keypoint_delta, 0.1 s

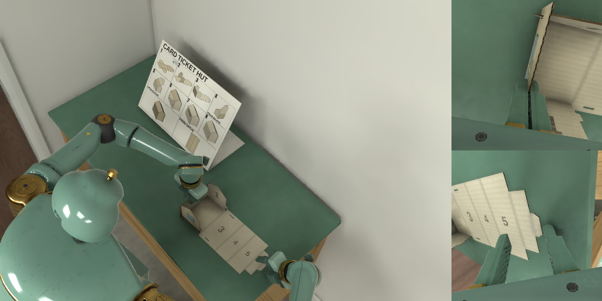R 174 1451 595, -46 77 45, 54 64 -54, 40. L -65 1421 814, -1 100 1, 71 1 -70, 1. Base. Camera 1483, 3 81 58, 100 -4 0

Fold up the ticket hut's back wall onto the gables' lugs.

R499505500501501499501501499 L501501500494501503501501497 B500500500
